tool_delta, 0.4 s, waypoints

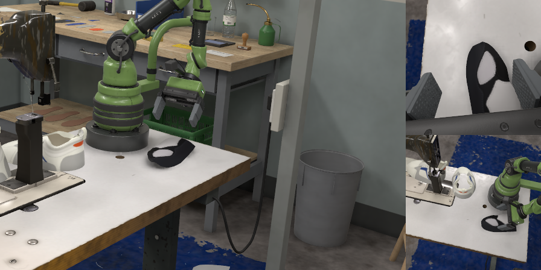R -30 506 1698, -26 73 -63, -93 0 38, 94. Camera 1389, 3 31 95, 100 -8 0

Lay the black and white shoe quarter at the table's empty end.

done
